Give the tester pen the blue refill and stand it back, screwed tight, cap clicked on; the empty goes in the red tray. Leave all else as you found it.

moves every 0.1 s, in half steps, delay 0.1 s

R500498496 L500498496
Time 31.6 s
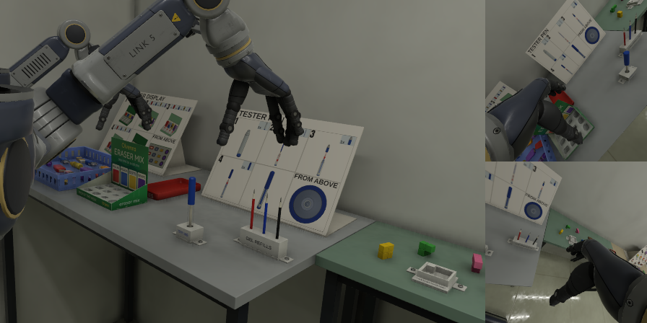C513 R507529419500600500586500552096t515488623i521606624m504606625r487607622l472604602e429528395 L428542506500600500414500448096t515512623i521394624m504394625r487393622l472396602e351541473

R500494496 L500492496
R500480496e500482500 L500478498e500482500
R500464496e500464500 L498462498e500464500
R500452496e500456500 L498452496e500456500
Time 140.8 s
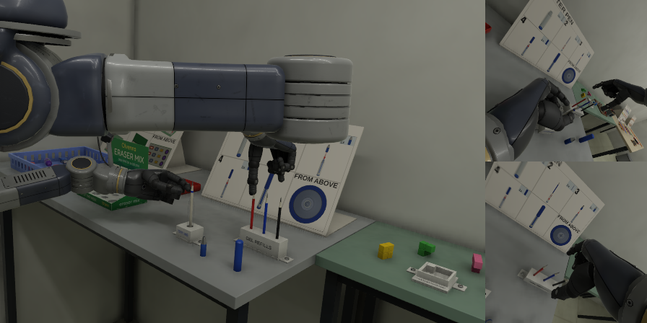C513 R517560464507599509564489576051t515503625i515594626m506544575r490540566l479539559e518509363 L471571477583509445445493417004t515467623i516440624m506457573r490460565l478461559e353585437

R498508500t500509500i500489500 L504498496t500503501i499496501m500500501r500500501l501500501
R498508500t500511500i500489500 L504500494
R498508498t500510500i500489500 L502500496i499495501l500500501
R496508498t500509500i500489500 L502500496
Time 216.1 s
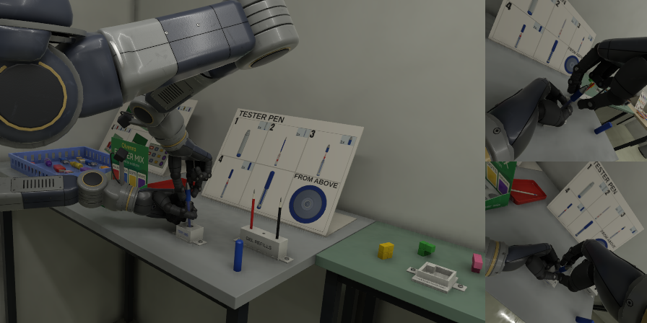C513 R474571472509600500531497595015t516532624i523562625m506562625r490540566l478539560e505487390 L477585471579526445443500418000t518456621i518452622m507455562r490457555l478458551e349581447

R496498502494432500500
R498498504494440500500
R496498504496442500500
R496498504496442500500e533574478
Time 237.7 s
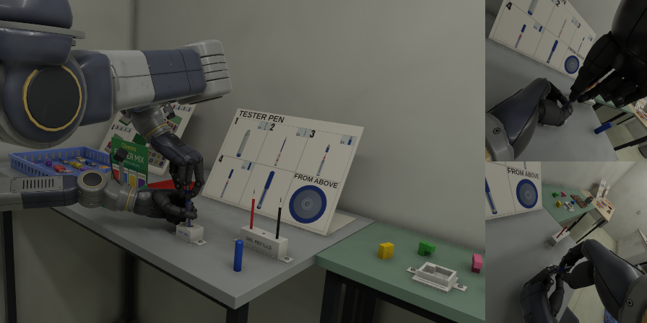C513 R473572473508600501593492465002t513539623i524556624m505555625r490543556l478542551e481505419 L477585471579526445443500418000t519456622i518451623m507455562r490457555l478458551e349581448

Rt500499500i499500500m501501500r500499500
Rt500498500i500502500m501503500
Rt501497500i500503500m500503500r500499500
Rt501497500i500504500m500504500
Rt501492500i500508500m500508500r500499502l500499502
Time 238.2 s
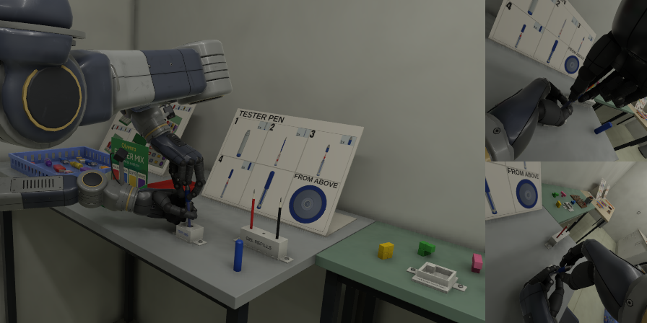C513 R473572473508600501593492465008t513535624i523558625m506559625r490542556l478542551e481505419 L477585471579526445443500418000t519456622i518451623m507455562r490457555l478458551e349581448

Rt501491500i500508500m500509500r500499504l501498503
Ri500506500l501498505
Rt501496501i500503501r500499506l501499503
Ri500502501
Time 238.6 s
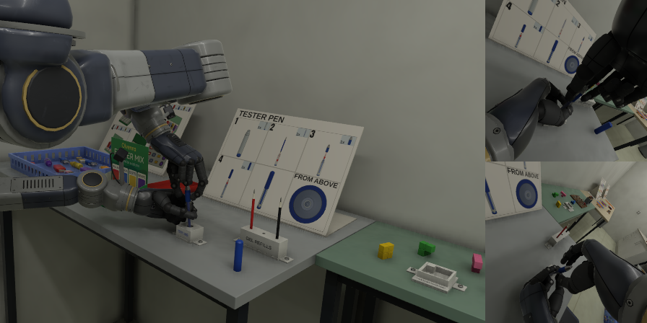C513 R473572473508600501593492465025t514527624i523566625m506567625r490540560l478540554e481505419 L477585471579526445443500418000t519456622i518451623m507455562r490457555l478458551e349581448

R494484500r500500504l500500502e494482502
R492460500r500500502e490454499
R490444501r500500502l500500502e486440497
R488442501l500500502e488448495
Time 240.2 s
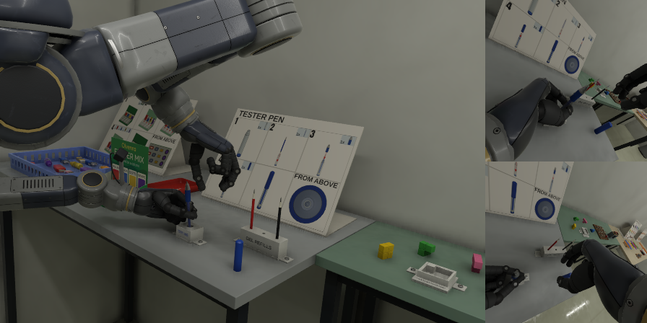C513 R490561454504600502596495527028t514525625i523568626m506568625r490540566l479539560e507486385 L477585471579526445443500418000t519456622i518451623m507455562r490457555l478458551e349581448

R528502464498464500500e543530413
R528500464498466500500e539534408
R526504466498466502500e532540406
R524506470498466502500e525544408
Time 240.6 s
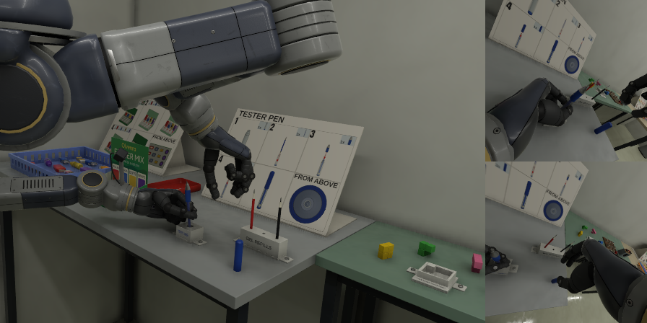C513 R498561445503600501586497551028t514525625i523568626m506568625r490540566l479539560e515493365 L477585471579526445443500418000t519456622i518451623m507455562r490457555l478458551e349581448

R520512473500466500500e517552415
R517520477500466500500e509548423
R513534483498468502500
R505550490498466502500
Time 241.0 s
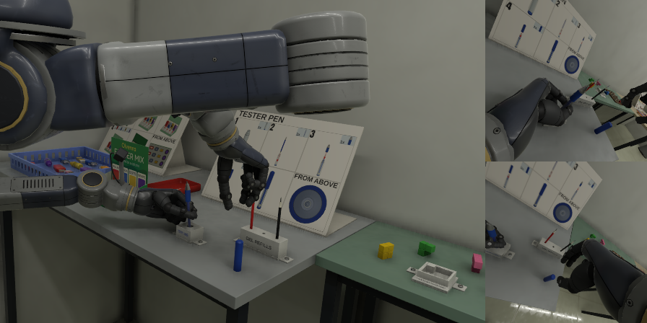C513 R503565440501600501570498572028t514525625i523568626m506568625r490540566l479539560e517502349 L477585471579526445443500418000t519456622i518451623m507455562r490457555l478458551e349581448

R500556496498468500500
R496554500500472500500
R496538500500480500500e499516486
R496516500
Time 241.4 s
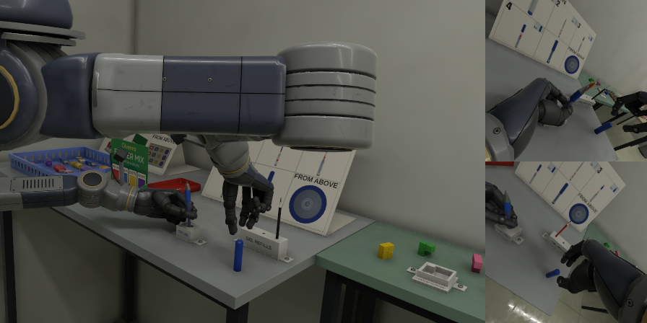C513 R504577439500600501552499585028t514525625i523568626m506568625r490540566l479539560e517508344 L477585471579526445443500418000t519456622i518451623m507455562r490457555l478458551e349581448

hold
hold
hold
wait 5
R496512502
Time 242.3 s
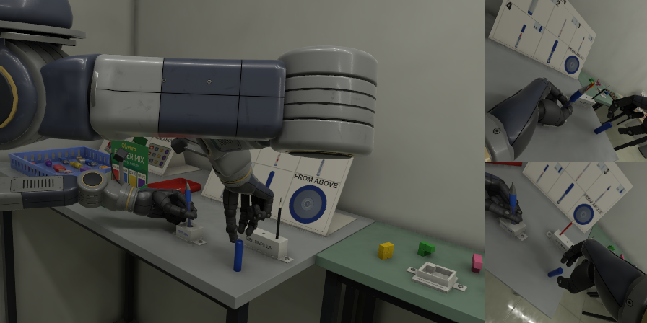C513 R504578438500600501550499586028t514525625i523568626m506568625r490540566l479539560e517508344 L477585471579526445443500418000t519456622i518451623m507455562r490457555l478458551e349581448

R496524504498500500500
R496530504
R494528502500500500500
R494528500
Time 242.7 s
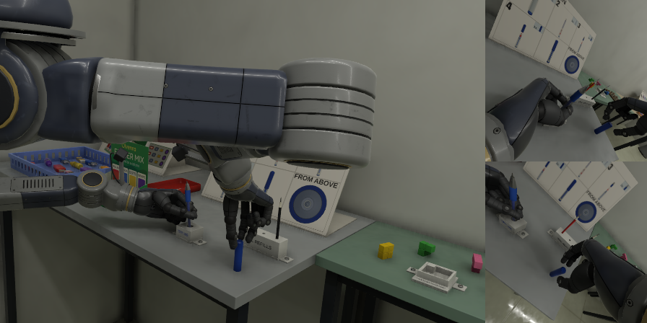C513 R504584439500600500550500586028t514525625i523568626m506568625r490540566l479539560e518513345 L477585471579526445443500418000t519456622i518451623m507455562r490457555l478458551e349581448

R494524500
R496514500
hold
hold
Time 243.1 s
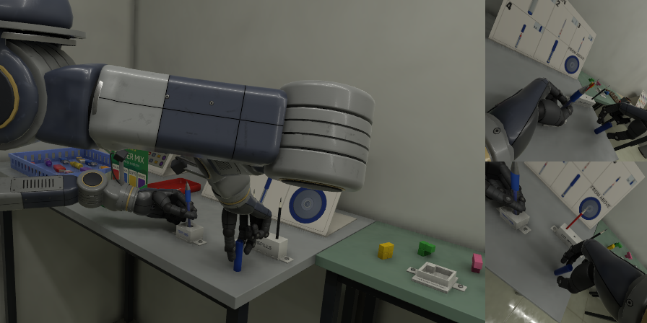C513 R504588439500600500550500586028t514525625i523568626m506568625r490540566l479539560e518516345 L477585471579526445443500418000t519456622i518451623m507455562r490457555l478458551e349581448

Rt501505500i500495500m500496500
Rt501506500m500495500
Rt500506500i500494500
Rt500505500i500494500m500495500
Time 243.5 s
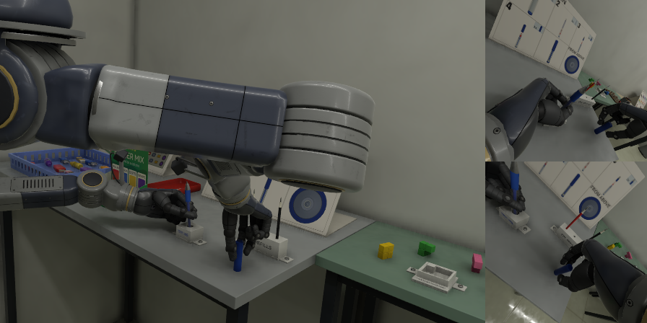C513 R504588439500600500550500586018t515531625i523563626m506564625r490540566l479539560e518516345 L477585471579526445443500418000t519456622i518451623m507455562r490457555l478458551e349581448

Rt500505500i500494500m500495500
Rt500505500i500494500m500495500
Ri500494500m500495500
Rt500504499i500497499m500499500
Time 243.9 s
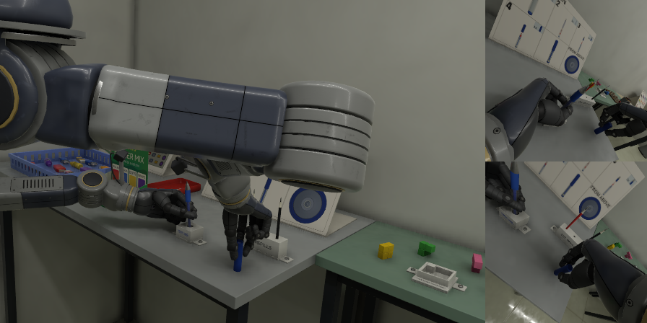C513 R504588439500600500550500586009t515534625i524558626m506559626r490540566l479539560e518516345 L477585471579526445443500418000t519456622i518451623m507455562r490457555l478458551e349581448

Rt501512496i499495498m500496498r500501498l500500498
Rt502519493i498493496m500494496r500500497
R494498502t502520492i498491496m500492495r500500497l501500497
Rt502519493i498489496m500490495r500500497
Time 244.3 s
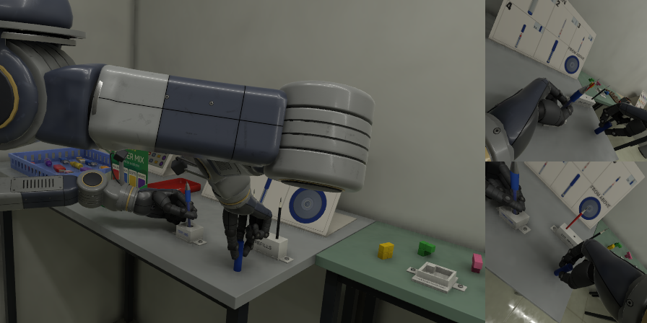C513 R504588439500600500550500586006t515537624i524557625m506560625r490540563l479539557e518516345 L477585471579526445443500418000t519456622i518451623m507455562r490457555l478458551e349581448

Rt502517494r500500497l501500498
Rr500500497l500500498
Rr500500497l500500498
hold
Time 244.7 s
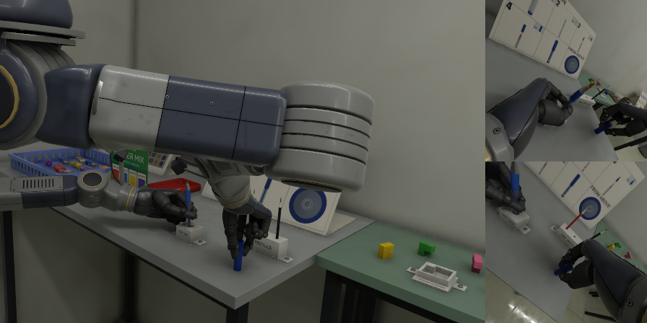C513 R504588439500600500550500586006t514537624i525556625m507559625r490540560l479539555e518516345 L477585471579526445443500418000t519456622i518451623m507455562r490457555l478458551e349581448

Rt504518494i497491497r500501497l500501498
R496496500
hold
Rt503518493i498490496m499490496r499501499l500501498
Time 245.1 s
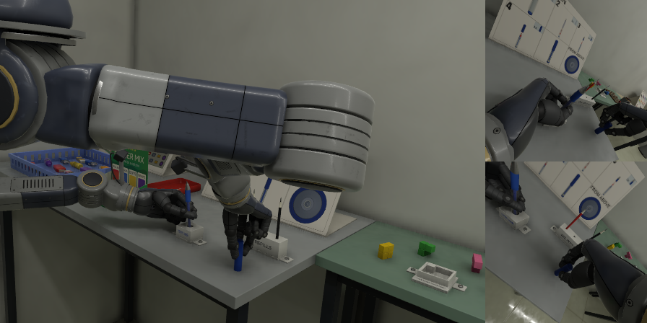C513 R504588439500600500551500586006t515536624i524556626m507559625r490541557l479540553e518516345 L477585471579526445443500418000t519456622i518451623m507455562r490457555l478458551e349581448

hold
hold
R494480502r500502499e502480500
R492458504500498498500e500462502
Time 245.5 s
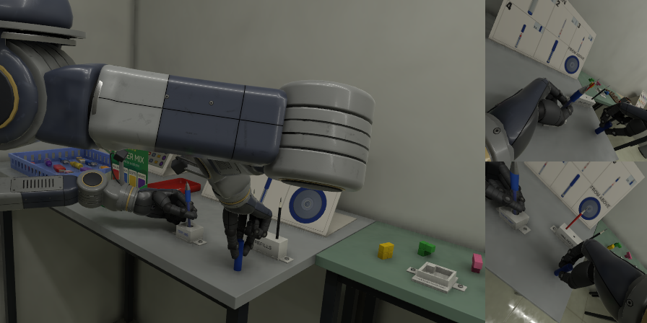C513 R504588439500600500551500586006t515537624i524556626m506559625r490541557l478541551e518516345 L477585471579526445443500418000t519456622i518451623m507455562r490457555l478458551e349581448

R485434513500492498500
R477418519500486498500
R473408524498484496500
R472404528498482496500
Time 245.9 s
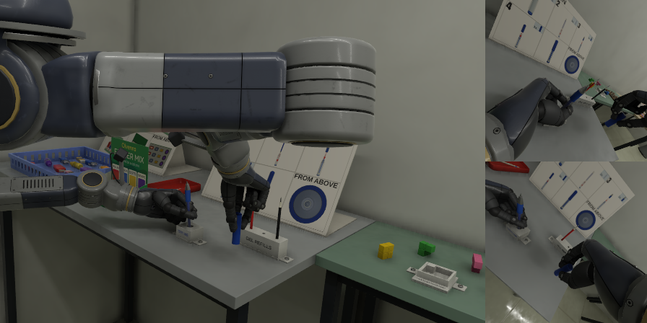C513 R501570442502600500543499590006t515536624i524556626m506559625r490543556l478541551e517503347 L477585471579526445443500418000t519456622i518451623m507455562r490457555l478458551e349581448

R464406534500480496500e497472522
R458414539500480496500e498484534
R449438547500482496500e499484550
R441462556500482496500e496486566
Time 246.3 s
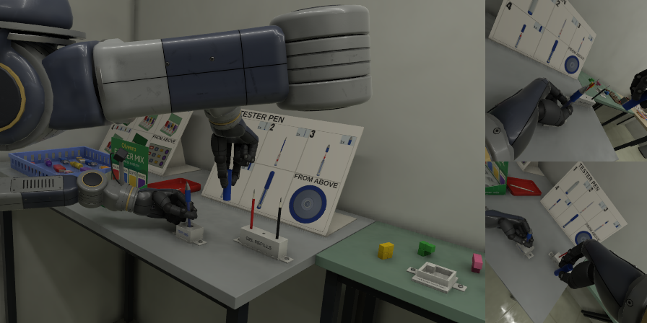C513 R493553450504600500529498596006t515536624i524556626m506559625r490543556l478541551e517497354 L477585471579526445443500418000t519456622i518451623m507455562r490457555l478458551e349581448

R436484562500482496500e494492572
R436496564500484498500e491500577
R436502564500486498500e487502577
R435502560500486496500e482504575
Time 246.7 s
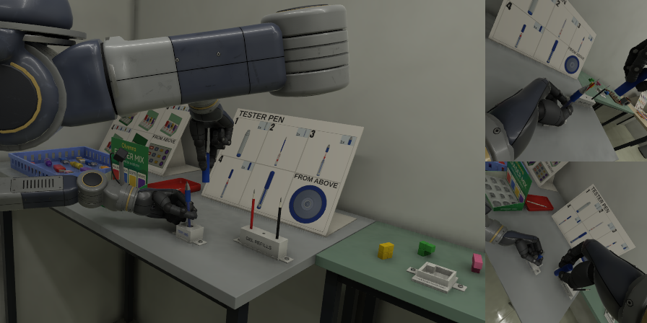C513 R482551462506600500518499598006t515536624i524556626m506559625r490543556l478541551e515496367 L477585471579526445443500418000t519456622i518451623m507455562r490457555l478458551e349581448

R443500552500486496500e482504563
R456502541500490498500e485506547
R475502522
R488500507
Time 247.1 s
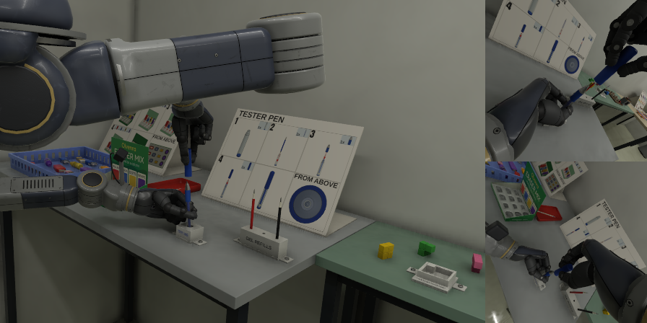C513 R472551472508600500510499600006t515536624i524556626m506559625r490543556l478541551e511496382 L477585471579526445443500418000t519456622i518451623m507455562r490457555l478458551e349581448

hold
hold
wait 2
Rt504518493l500501500
hold
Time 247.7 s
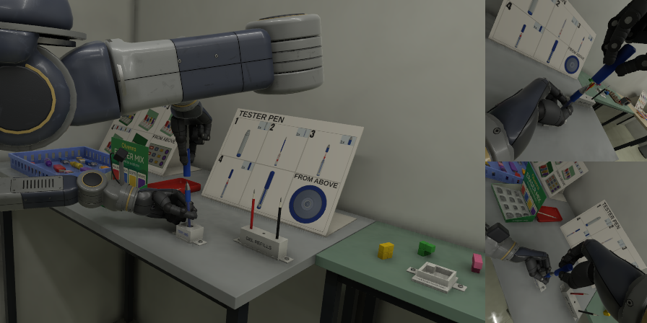C513 R472551472508600501510498599006t515536624i524556626m506559625r490543556l478541551e511496382 L477585471579526445443500418000t519456622i518451623m507455562r490457555l478458551e349581448

hold
R494510502504498498500
R492522500508498498500
R494532500506500498500
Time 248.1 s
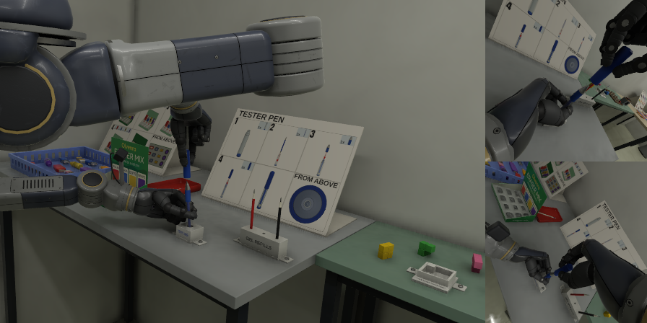C513 R472554472508600504509495599006t516537624i524556626m506559625r490543556l478542551e512498382 L477585471579526445443500418000t519456622i518451623m507455562r490457555l478458551e349581448

R496536500
R498538502e504518500
R498538502e502518502
R498532502e502520502
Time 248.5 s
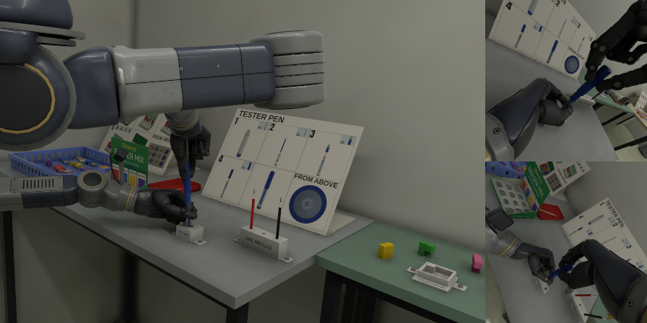C513 R473562473509599505509495599006t516537624i524556626m506559625r490543556l478542551e513502382 L477585471579526445443500418000t519456622i518451623m507455562r490457555l478458551e349581448

R496526500e502514500
R496518502502500500500
R496512502
R496510500
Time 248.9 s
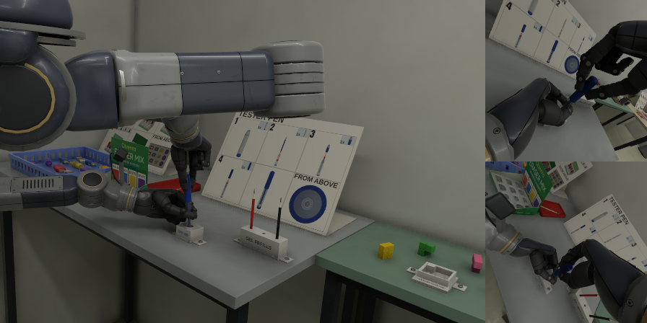C513 R473567473509599505509494599006t516537624i524556626m506559625r490543556l478542551e513505382 L477585471579526445443500418000t519456622i518451623m507455562r490457555l478458551e349581448

R494510500
R494510502
R496514502
hold
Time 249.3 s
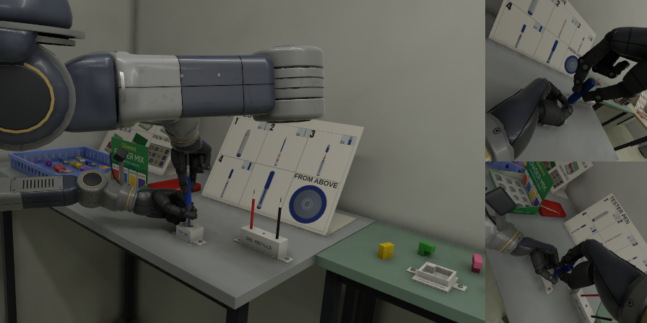C513 R473568473509599506509493599005t516536624i524555625m506558625r490543556l478542551e513506382 L477585471579526445443500418000t519456622i518451623m507455562r490457555l478458551e349581448

R496510500
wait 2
R494504500
R494498500
R494494500
R494490500
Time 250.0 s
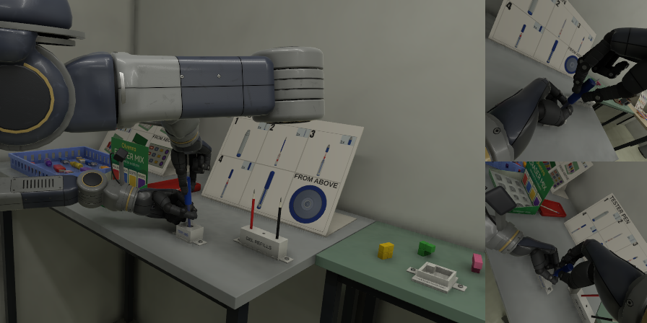C513 R473568473509599506509494599005t516536624i524555625m506558625r490543556l478542551e513506382 L477585471579526445443500418000t519456622i518451623m507455562r490457555l478458551e349581448

R492490500
Rt501518493
hold
hold
L494498500500500500500
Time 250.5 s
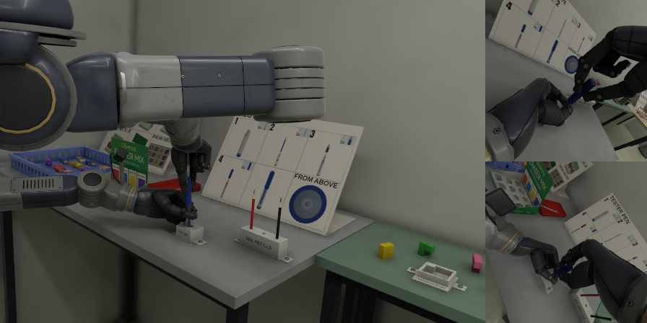C513 R473567473509599505509494599006t516536624i524556625m506559625r490543556l478542551e513506382 L477585471579526445443500418000t519456622i518451623m507455562r490457555l478458551e349581448

hold
Li507531480
hold
hold
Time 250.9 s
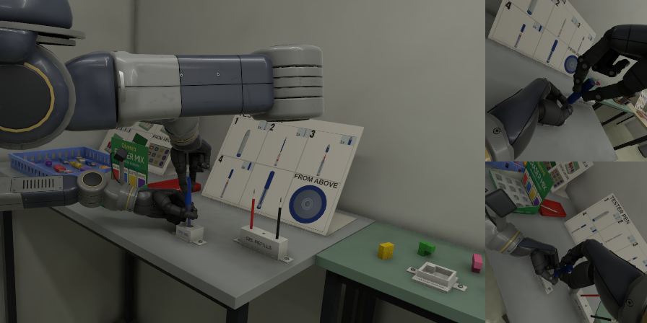C513 R473567473509599505509494599005t516536624i524555625m506558625r490543556l478542551e513505382 L477585471579526445443500418000t519456622i517450623m507455562r490457555l478458551e349581448

hold
L496498498
Lt502471482i507531479
Lt502472482i507530480
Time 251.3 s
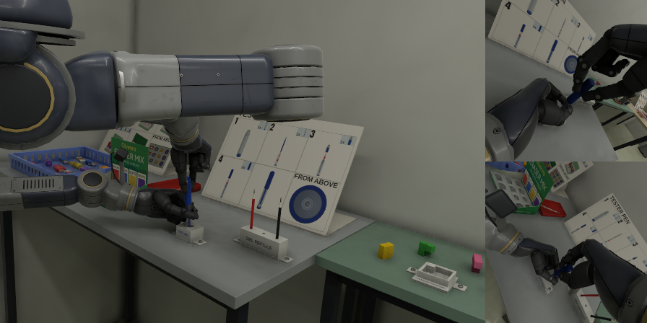C513 R473567473509599505509494599005t516536624i524555625m506558625r490543556l478542551e513505382 L477585471579526445443500418000t519455621i517449624m507455562r490457555l478458551e349581448

Lt502473482
Lt502474482i507529480
Lt502475483
Lt502476483i507528481
Li507527481
Lt501478484
L496496500t501492492i503511494
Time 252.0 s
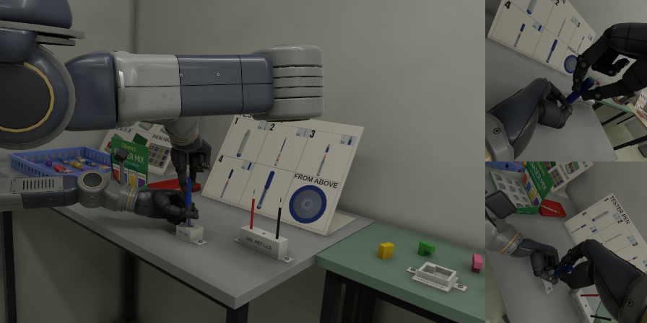C513 R473567473509599505509494599005t516536624i524555625m506558625r490543556l478542551e513505382 L477585470579526445443500418000t520455618i517449623m507455562r490457555l478458551e349581448

Lt500507498i499493503
Lt500508499i498491504
Lt500508500i497490503
Lt499511503i498488502m500500502r500501502l500501501
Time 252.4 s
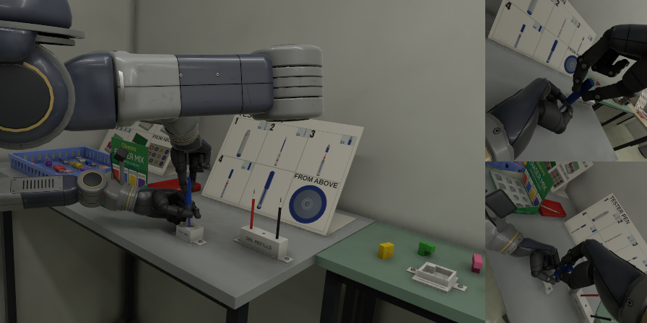C513 R473567473509599505509494599005t516536624i524555625m506558625r490543556l478542551e513505382 L477585471579526445443500418000t520463616i516440626m507455562r490457555l478458551e349581448

Lt497514505i498484502m500503504r500504504l501503503
Lt497513505i499486501m500500505r500501505l500501504
Lt497509504i500491501m500502505r500501503l500501503
Lt498504502i500497499m500500507r500499505l500499504
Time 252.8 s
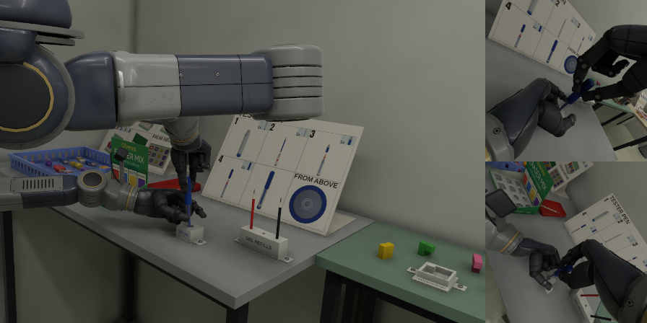C513 R473567473509599505509494599005t516536624i524555625m506558625r490543556l478542551e513505382 L477585471579526445443500418023t517478622i515424628m507456568r490459560l478460555e349581448

Li500501499l501501504
Lt499500501l501501504
Rt501518494i498493497m500490495 Li500502499m499500502r500500502
R498494500500500502500 L485496511500498500500t499499501i500502499
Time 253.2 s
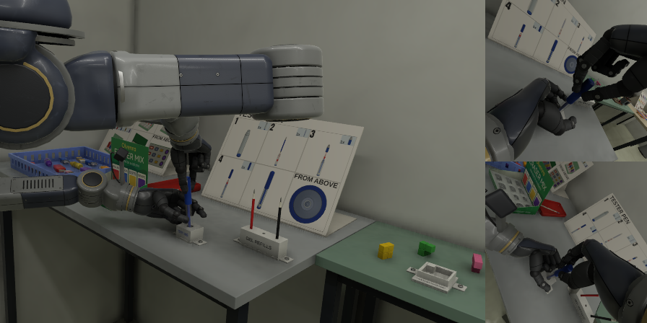C513 R473567473509599505509494599005t516536624i524555625m506558625r490543556l478542551e513505382 L477585471579526445443500418024t516479623i515425627m507457573r490459564l479461559e349581448

R504496500498500508500 L460490532500496498500m500500501r500501501
R508498498499500512500 L448484541r500501501
R512502497499500512500 L456482533
R512504497498500508500 L471486518e484494507
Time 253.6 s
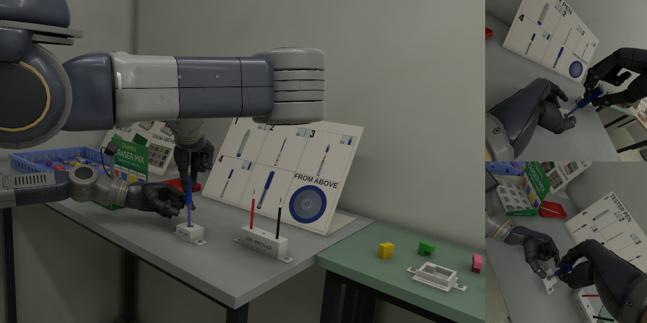C513 R474567473503600505510495599006t516536625i524555625m507558625r490543556l478542551e514506380 L469582477581525447445500416022t515479624i515426626m506457574r490460566l479461560e346581446

hold
Lt500499500i500501500
hold
hold
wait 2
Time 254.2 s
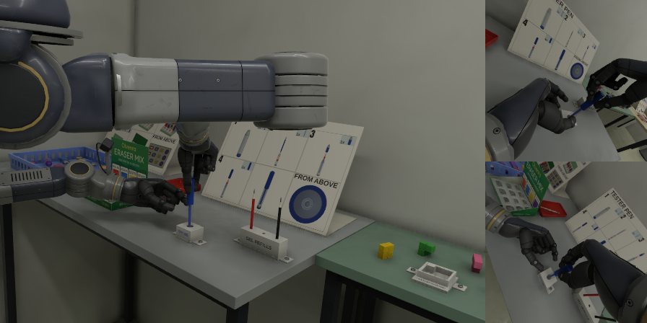C513 R475568473500600504510496599006t516536625i524555625m507558625r490543556l478542551e514508378 L467581479581525447445500417021t515478624i515427626m506457574r490460566l479461560e344581446

R502500496
hold
hold
hold
Rt500511497i499496499m499494498
